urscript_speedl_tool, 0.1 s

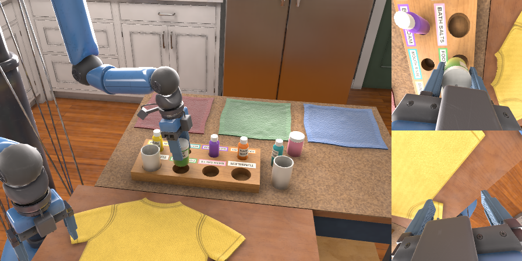R -316 633 493, 0 100 0, -74 0 -67, 94. L -46 645 836, 17 98 -5, -35 1 -94, 48. Base. Camera 1541, 0 57 82, 100 1 0

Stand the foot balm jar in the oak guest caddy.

speedl(in_tool([0.000, 0.000, 0.000, 0.00, 0.00, 0.00]), a=5) # right
rq_move(0) # right
speedl(in_tool([-0.002, 0.014, 0.042, 0.00, 0.00, 0.00]), a=5) # left
rq_move(133) # left
set_base([0.000, 0.000, 0.00])
